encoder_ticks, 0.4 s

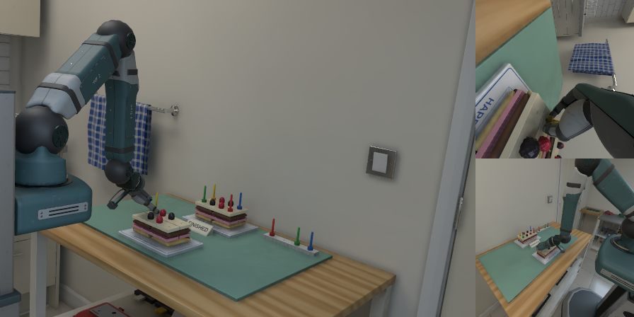R joints -21 44 134 -56 -61, 526 152 93, 66 -31 -68, 43 90 0, 5, tips 15 32 124, 16 61 126, 6 44 68. Torso joints 721. Base. Camera -469 -996 572, 76 63 -19, 65 -75 10
1813,2554,3574,1415,1358,5,15,32,124,16,61,126,6,44,68,721,0,0,2048

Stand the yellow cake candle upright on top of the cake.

1814,2554,3574,1416,1358,4,15,32,124,16,61,126,6,44,68,721,0,0,2048
